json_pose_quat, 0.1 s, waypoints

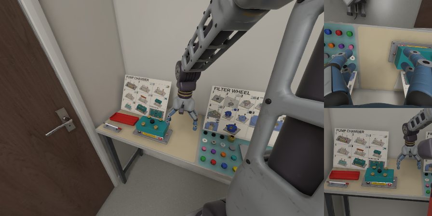R 659 -59 185, 0 -1 -100, 56 83 -1, 110, tips 18 -63 147, 18 63 147, -18 63 147, -18 -63 147. Base. Head -18 33. Camera 296 162 541, 80 -26 -54, -31 -95 0
{"arm": {"position": [0.659, -0.059, 0.185], "rotation": [0.001, -0.290, -0.957, 0.004], "gripper": 0.110, "thumb": [0.018, -0.063, 0.147], "index": [0.018, 0.063, 0.147], "middle": [-0.018, 0.063, 0.147], "ring": [-0.018, -0.063, 0.147]}, "base": [0.000, 0.000, 0.000], "head": [-0.319, 0.574]}

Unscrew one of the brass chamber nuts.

{"arm": {"position": [0.701, -0.020, 0.183], "rotation": [0.001, -0.272, -0.962, 0.000], "gripper": 0.090, "thumb": [0.018, -0.055, 0.147], "index": [0.018, 0.049, 0.147], "middle": [-0.018, 0.049, 0.147], "ring": [-0.018, -0.049, 0.147]}, "head": [-0.316, 0.574]}
